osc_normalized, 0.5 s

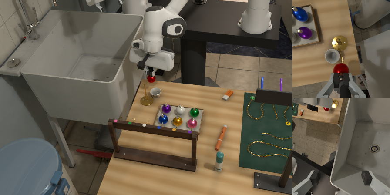R 466 -293 286, 23 39 -89, 30 -90 -31, 80. L 696 -36 111, 33 -4 -94, -14 -99 -1, 8. Camera 1678 375 1041, -64 -29 -71, -32 94 -10

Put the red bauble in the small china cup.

[0.000, 0.000, 0.000, 0.000, 0.000, 0.000, -1.00, 0.050, 0.082, 0.001, -0.006, 0.021, -0.577, 1.00]
